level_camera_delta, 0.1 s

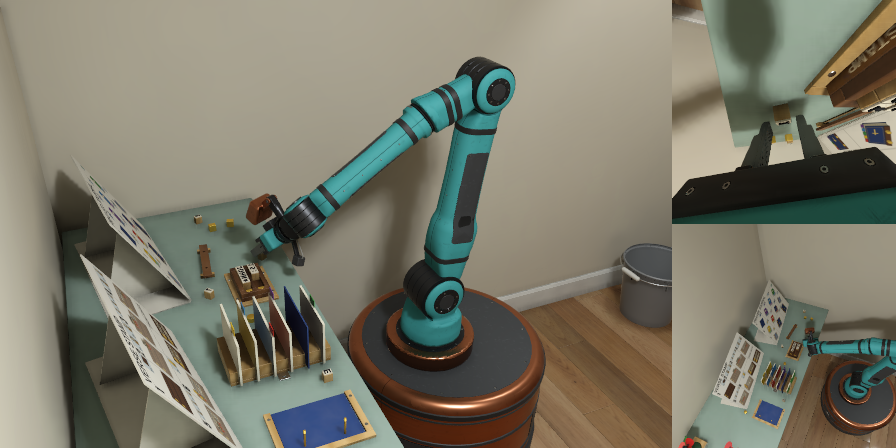R -204 930 1474, -56 69 45, -63 0 -78, 34. Camera 960, 0 50 86, 100 1 0

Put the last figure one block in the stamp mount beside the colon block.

R500500498500500500500
